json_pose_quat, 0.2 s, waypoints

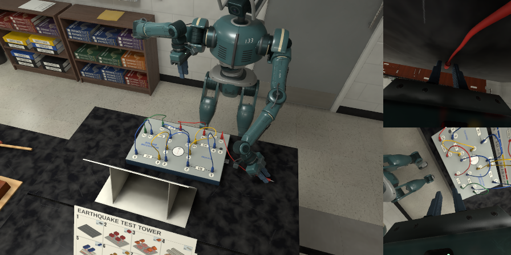R 401 -200 1170, 4 14 -99, 97 -25 0, 26. L 621 270 816, 13 70 -70, -99 17 -1, 26. Base. Camera 1370 73 1883, -66 -16 -73, -25 97 2
{"right": {"position": [0.401, -0.200, 1.170], "rotation": [0.045, -0.787, -0.612, -0.059], "gripper": 0.026}, "left": {"position": [0.621, 0.270, 0.816], "rotation": [0.300, -0.597, 0.703, 0.244], "gripper": 0.026}, "base": [0.000, 0.000, 0.000]}

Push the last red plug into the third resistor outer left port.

{"left": {"position": [0.623, 0.269, 0.815], "rotation": [0.300, -0.597, 0.703, 0.243]}}
